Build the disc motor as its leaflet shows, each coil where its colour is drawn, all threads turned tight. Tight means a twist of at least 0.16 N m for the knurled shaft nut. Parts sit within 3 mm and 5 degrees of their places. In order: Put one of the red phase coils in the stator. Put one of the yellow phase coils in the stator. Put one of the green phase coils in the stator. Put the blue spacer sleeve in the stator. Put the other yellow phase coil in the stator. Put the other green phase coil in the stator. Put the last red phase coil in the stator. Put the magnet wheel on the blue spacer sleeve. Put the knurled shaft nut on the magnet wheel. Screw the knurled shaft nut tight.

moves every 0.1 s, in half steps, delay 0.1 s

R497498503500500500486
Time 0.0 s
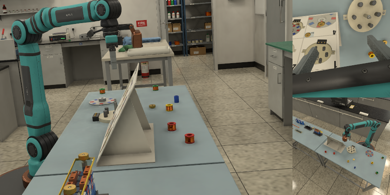C513 R462555644500600500488500599110

R499486501500504497500
R500466503500512497474
R503438503500522494500
R508412503500532492486
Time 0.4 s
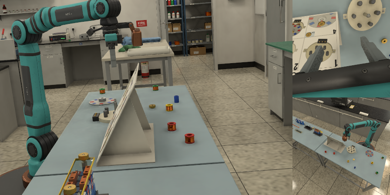C513 R462551644501600500493500600083

R516398502499540487500
R524390502499544487486
R534396500497546486500
R545404501497546486500
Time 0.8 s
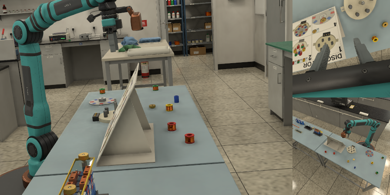C513 R466534644508600498517500599055

R558420499496546484500
R567436497495546486500
R576458493495548486500
R582480487493548487500
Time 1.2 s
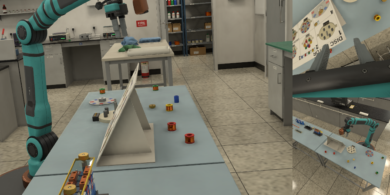C513 R477523644515599493542500591055

R585504481493548487500
R584522477492546489500
R580538473492546489500
R575552469489546489500
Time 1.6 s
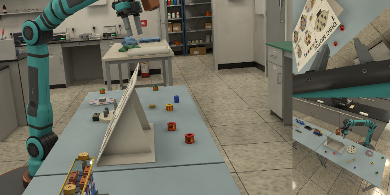C513 R491525640518597484565500576055

R571564464489546489500
R564572460489546489500
R559580460487546490500
R552586458487546493500
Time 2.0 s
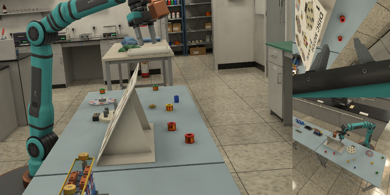C513 R502537633518595474583500556055

R547590460487546493500
R542596457486546494500
R537600458486546494500
R533604459485546496500
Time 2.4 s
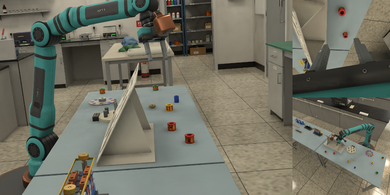C513 R510553626512592463595500532055

R530608462486548497500
R526610464486548497500
R520614466484546498500
R515614469486546500500
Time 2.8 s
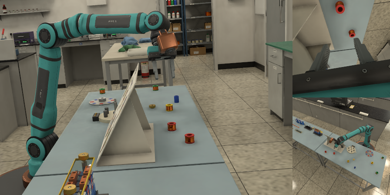C513 R515571619503589454600500506055

R510616476484546501500
R507618479486546503500
R504618485486546503500
R500614489486544503500
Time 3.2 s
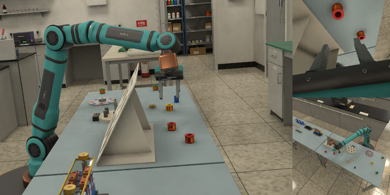C513 R517591615489585448598500479055

R497598494489536503500
R496576499491528503500
R496546499
R497522500499508501500
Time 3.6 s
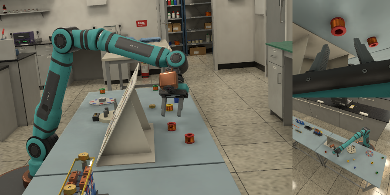C513 R516606614478582446593500462055

hold
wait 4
R497496503
R496494504
hold
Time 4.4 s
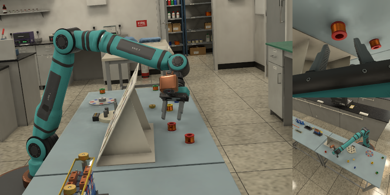C513 R516607614477581447592500461055

hold
hold
hold
R497506500
R497518497
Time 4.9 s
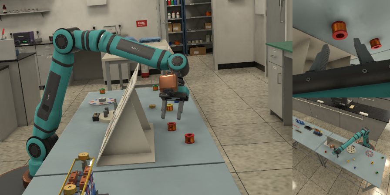C513 R516607614477581447592500461055

R497532497
R499540499
R499538501
R497528503
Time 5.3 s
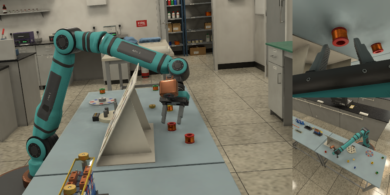C513 R516613614477581447592500461055

R497516503
hold
hold
R499498501499500499460
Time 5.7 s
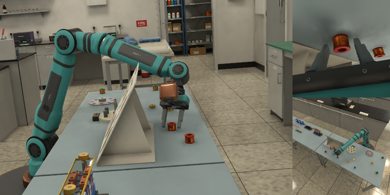C513 R516615614477581447592500461055

R499496501499500499460
R499496501500500500460
R499496501500500500490
R499496501500500500490
R499496501500500500490
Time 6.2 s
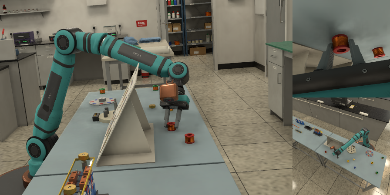C513 R516615614477581446592500461033

hold
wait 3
R497478506
R500458514
R501438541
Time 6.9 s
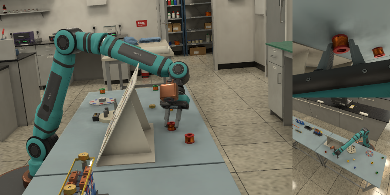C513 R516613615477581447592500461033

R505430571
R503432603
R498440622
R488452634
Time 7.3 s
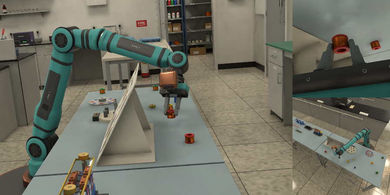C513 R517603628477581446592500461033

R475460638
R461470638
R446476634
R427482626
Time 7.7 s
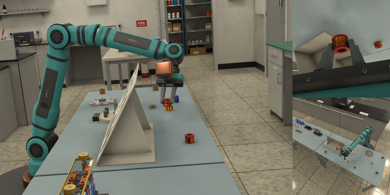C513 R512597651478581446592500461033

R411486618
R395492605
R383496592
R372502575
